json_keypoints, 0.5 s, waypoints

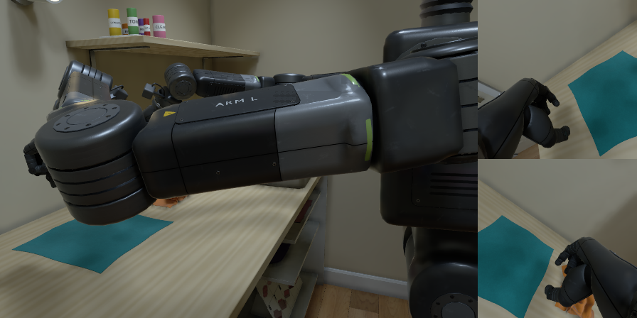R 656 -123 988, 5 7 -100, 100 0 5, 25, tips 15 19 124, 15 75 125, 6 43 74, -10 40 66, -21 39 60. L 657 118 987, 5 -7 -100, -100 0 -5, 25, tips 15 -19 124, 15 -75 125, 6 -44 74, -10 -40 66, -21 -40 60. Base. Camera 83 600 1191, 37 -90 -24, -93 -38 -2
{"right": {"points": [650.2, -130.8, 1108.0, 634.0, -122.7, 987.2, 678.9, -122.8, 989.6], "thumb": [15.1, 19.0, 124.0], "index": [15.4, 74.6, 125.2], "middle": [6.4, 43.4, 74.3], "ring": [-9.7, 39.9, 66.3], "little": [-20.9, 38.6, 59.8]}, "left": {"points": [651.0, 126.6, 1106.7, 634.2, 118.1, 986.1, 679.5, 118.3, 988.2], "thumb": [15.0, -19.0, 124.1], "index": [15.0, -74.9, 125.3], "middle": [6.3, -43.8, 74.4], "ring": [-9.6, -40.3, 65.7], "little": [-21.0, -39.5, 59.6]}, "base": [0.0, 0.0, 0.000]}

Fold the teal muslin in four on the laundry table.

{"right": {"points": [651.4, -130.7, 1021.9, 634.1, -122.7, 901.3, 679.3, -122.6, 903.3], "thumb": [15.2, 19.1, 124.0], "index": [15.5, 74.9, 125.3], "middle": [6.4, 43.5, 73.8], "ring": [-9.8, 39.8, 66.2], "little": [-20.7, 38.6, 59.8]}, "left": {"points": [652.3, 126.4, 1020.4, 634.7, 117.9, 899.9, 679.9, 118.1, 901.7], "thumb": [15.0, -18.8, 124.2], "index": [14.9, -74.6, 125.3], "middle": [6.3, -43.9, 74.6], "little": [-20.8, -39.5, 59.7]}}
